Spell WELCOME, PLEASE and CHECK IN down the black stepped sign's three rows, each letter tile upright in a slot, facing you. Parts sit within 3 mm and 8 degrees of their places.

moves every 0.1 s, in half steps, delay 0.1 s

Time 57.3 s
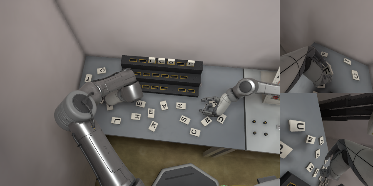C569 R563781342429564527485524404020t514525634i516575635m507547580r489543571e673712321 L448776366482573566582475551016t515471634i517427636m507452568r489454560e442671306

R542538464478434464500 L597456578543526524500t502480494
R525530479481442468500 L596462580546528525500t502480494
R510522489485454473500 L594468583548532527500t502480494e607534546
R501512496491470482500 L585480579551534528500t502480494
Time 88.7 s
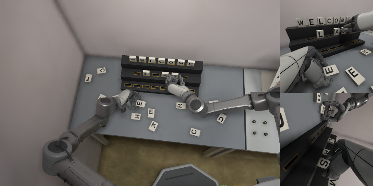C569 R528783385509537593401497510019t515527634i516575636m507549567r488547560e632737333 L479804356553584486474500403021t514476634i516424635m507453580r489456571e413715274

R501496473 Li500504500
R503490464490510511500 L504500499t500501500i499500500
R513480462477520523500i499500500m500499504r500498503e506516490 L503498497t501493499i501506499m500500499r500500499
R537476453464532534500i499501500m500498507r500499505e526520481 L501496498t501485497i502513497m500500496r500500497
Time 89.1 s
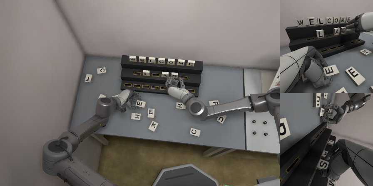C569 R528783380510539591401495513020t515526634i517575635m507549567r488547560e632739332 L479804356553584486475500403019t514475634i516426635m507453580r489456571e413715274

R567474447455540543500m500498508r500499506e552524468 L501492498t502479495i503519494
R598482447453544548500m500498505r501499506e580526452 L508478500510514506500t501487497i502513496m500500497r500500497
R618492454454544547500m500499504r501499505e600518441 L519462501522530513500t500493498i501507498m500500497r500500497
R631500462456542545500m500500502r501498504e614506431 L537444507536546519500t500493498m500500497r500500497
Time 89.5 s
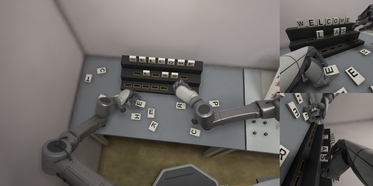C569 R541780369515568571412476541019t515526634i516576635m507546575r489545566e643743326 L480803356551585486471502404016t515473634i517428635m507453576r489456568e413714274

R634506467457540542500m500500503r500499503e621492425 L557432514545554523500t500492498m500500497r500500497
R637514472457540542500e623478416 L582428522550558526500t500491498i500508498m500500497r500499497
R638518476455540543500m500501502e621462410 L600428527553558527500t501489498i501510498m500500497r500499497
R633524479454542545500e612450406 L612432533555554529500t501491498i501508498m500500497r500499497
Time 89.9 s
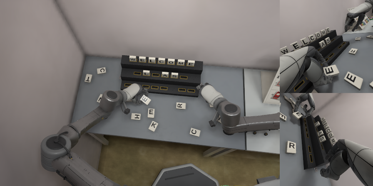C569 R567782361506590542438470572019t514526634i516576635m507545578r489544571e668742310 L490791359533594499438521425017t515473634i517428635m507452573r489456564e414709279

R623528480452544546500m500501501e596444411 L619440535557550528500t501489498i501510498m500500497
R597530485454542545500m500501501e570452428 L622448538557546528500t501488498i501512497m500499497r500499498
R568528490457538542500 L622456538559542528500t501485497i502514496
R534524497465532534500 L616468540561538529500t501484496i502516495r500498499
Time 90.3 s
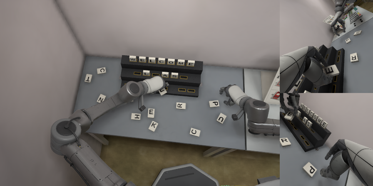C569 R591788356482598511471484594020t514526634i516576635m507547579r489544571e688731292 L513778368517594529411527463017t515473634i516427635m507452569r489455561e424703292

R512516499474524526500 L608480542566536530500t502482495i503518495
R501510498485514514500 L588496537566532530500t501482495
R499502496 L566508532563526529500t501482495
L539518521552518524500t501482495
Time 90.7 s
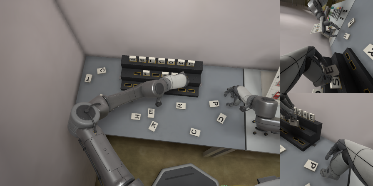C569 R595792356464593496490500599020t514526634i516576635m507547580r489544571e692729287 L536774379510575565401515499016t515472634i517428635m507451568r489453560e439702306

L518520514539512516500t501482495
L503514505523506508500t501482495
Lt501488497i501513496
Lt500494499i500507498m500500499
